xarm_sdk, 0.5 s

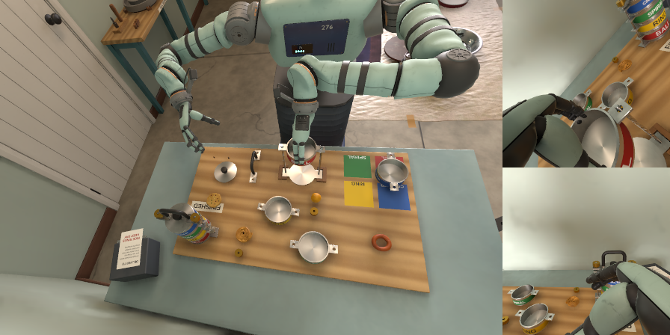R 463 -280 241, 20 74 -64, 97 -23 4, 81, tips 13 -10 103, 18 89 104, 3 90 105. L 451 -23 175, -1 1 -100, -100 -1 1, 80, tips 12 8 104, 18 -85 105, 4 -85 105. Base. Camera 835 16 775, -44 -25 -86, -17 97 -19
right.set_servo_cartesian([463.4, -280.1, 241.5, 176.4, -50.1, 79.6])
right.set_gripper_position(850)
right.move_thumb(12.6, -10.4, 103.3)
right.move_index(17.8, 89.0, 104.3)
right.move_middle(3.4, 89.7, 105.3)
left.set_servo_cartesian([451.1, -23.1, 175.3, 179.4, 0.6, -89.3])
left.set_gripper_position(848)
left.move_thumb(11.8, 7.8, 103.9)
left.move_index(17.5, -85.1, 105.1)
left.move_middle(4.0, -85.3, 105.5)
base.move(0.0, 0.0, 0.0)

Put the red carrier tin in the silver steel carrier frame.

right.set_servo_cartesian([463.4, -280.2, 241.5, 176.4, -50.0, 79.6])
right.move_thumb(12.6, -10.3, 103.3)
right.move_middle(3.4, 89.6, 105.3)
left.set_servo_cartesian([451.3, -22.8, 115.9, 179.4, 0.6, -89.3])
left.set_gripper_position(689)
left.move_thumb(11.5, -16.0, 106.9)
left.move_index(16.3, -73.6, 107.2)
left.move_middle(5.1, -72.9, 106.0)
base.move(-0.1, 0.1, 0.0)
